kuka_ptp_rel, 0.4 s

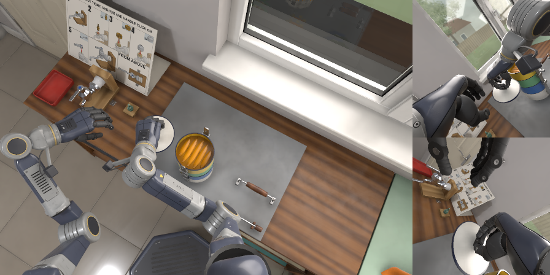R joints -1 29 -43 101 -24 -89 37, 530 -49 226, 28 -21 -94, 96 0 28, 16, tips 15 31 124, 21 58 124, 4 66 126, -12 57 122, -27 60 110. L joints -4 39 19 90 52 -102 -55, 532 85 306, 17 -42 -89, -35 82 -46, 29, tips 15 -25 124, 21 -69 126, 4 -69 125, -12 -70 121, -27 -71 109. Torso joints 670. Base. Camera 155 -157 1175, 33 -7 -94, -17 -99 1

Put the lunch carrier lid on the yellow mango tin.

R: PTP_REL {A1 9.58, A2 3.81, A3 4.33, A4 14.01, A5 20.16, A6 -4.73, A7 -20.65}
R: GRIP(1.7)
L: PTP_REL {A1 0.03, A2 0.10, A3 0.00, A4 -0.02, A5 0.00, A6 -0.07, A7 0.06}
L: GRIP(29.3)
